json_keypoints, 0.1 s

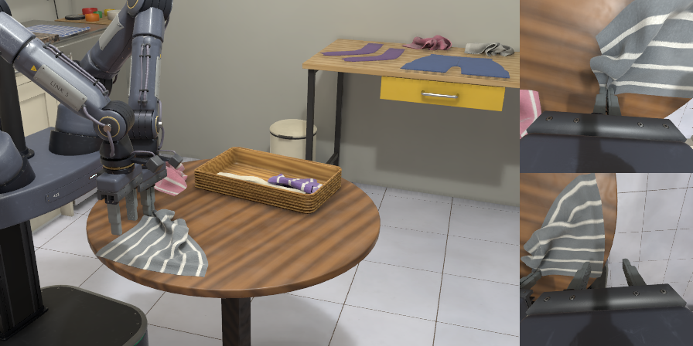R 479 -191 112, 1 0 -100, 17 -99 0, 59. L 380 21 25, 0 0 -100, 0 -100 0, 2. Camera 1275 -1134 731, -42 82 -39, 89 45 0
{"right": {"points": [478.2, -191.4, 231.8, 472.1, -152.1, 112.0, 485.6, -229.6, 111.7]}, "left": {"points": [379.7, 21.2, 145.4, 380.1, 10.2, 25.4, 380.2, 32.2, 25.4]}}

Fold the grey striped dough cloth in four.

{"right": {"points": [478.1, -191.4, 231.6, 472.0, -152.1, 111.8, 485.6, -229.6, 111.5]}, "left": {"points": [387.2, 32.9, 145.1, 387.7, 23.0, 25.1, 387.8, 43.0, 25.1]}}
